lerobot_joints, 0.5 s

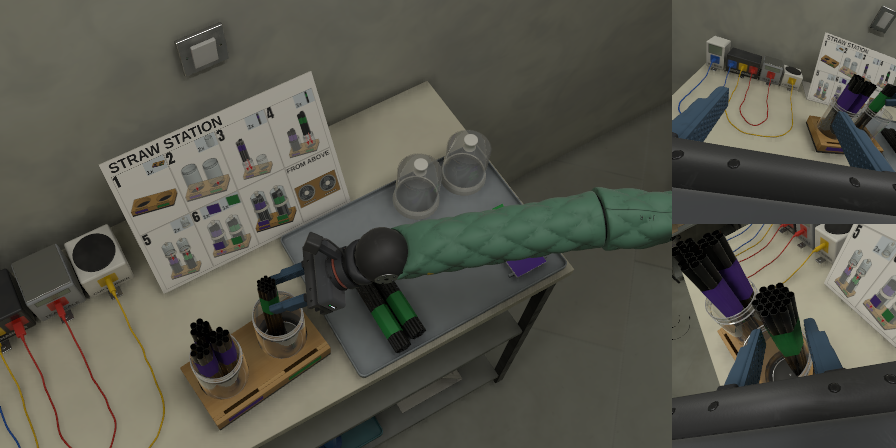R joints 104 39 -103 101 -83 25 3, 878 16 186, 43 73 -53, 86 -51 0, 42. L joints 36 97 -36 139 10 -33 -88, 656 419 244, 97 -19 -12, -18 -98 8, 110. Torso joints 462. Base. Camera 379 234 1407, 39 -27 -88, -59 -81 -2
{"right_j1.pos": 104.0, "right_j2.pos": 38.7, "right_j3.pos": -103.3, "right_j4.pos": 101.1, "right_j5.pos": -83.4, "right_j6.pos": 25.5, "right_j7.pos": 3.3, "right_grip.pos": 38, "left_j1.pos": 35.8, "left_j2.pos": 97.4, "left_j3.pos": -35.6, "left_j4.pos": 139.3, "left_j5.pos": 10.0, "left_j6.pos": -33.5, "left_j7.pos": -87.9, "left_grip.pos": 100, "t1.pos": 462.5, "forward.pos": 0.0, "left.pos": 0.0, "turn_left.pos": 0.0}

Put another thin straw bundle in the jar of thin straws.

{"right_j1.pos": 108.1, "right_j2.pos": 43.3, "right_j3.pos": -105.6, "right_j4.pos": 106.6, "right_j5.pos": -87.4, "right_j6.pos": 31.2, "right_j7.pos": -7.3, "right_grip.pos": 38, "left_j1.pos": 35.8, "left_j2.pos": 97.4, "left_j3.pos": -35.7, "left_j4.pos": 139.2, "left_j5.pos": 9.8, "left_j6.pos": -33.4, "left_j7.pos": -87.7, "left_grip.pos": 100, "t1.pos": 463.1, "forward.pos": -0.1, "left.pos": 0.2, "turn_left.pos": 0.0}
